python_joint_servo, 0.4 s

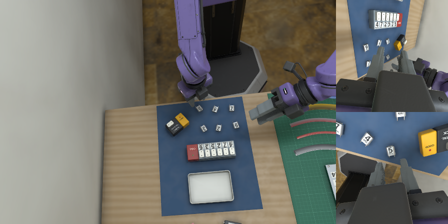R joints 152 -10 -1 111 27 -49 -18, 472 -214 838, -1 0 -100, 41 -91 0, 32. L joints 102 23 73 73 -18 -52 33, 603 -60 922, 7 -79 -60, -16 -61 78, 30. Torso joints 623. Camera 887 -254 1680, -42 -6 -91, 14 98 -13
right.servo_j([2.656, -0.182, -0.010, 1.936, 0.469, -0.855, -0.307])
right.gripper.move(0.032)
left.servo_j([1.782, 0.394, 1.276, 1.272, -0.317, -0.911, 0.571])
left.gripper.move(0.030)
torso.move(0.623)

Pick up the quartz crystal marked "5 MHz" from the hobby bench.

right.servo_j([2.638, -0.176, -0.009, 1.938, 0.460, -0.830, -0.331])
left.servo_j([1.780, 0.395, 1.277, 1.270, -0.316, -0.910, 0.567])
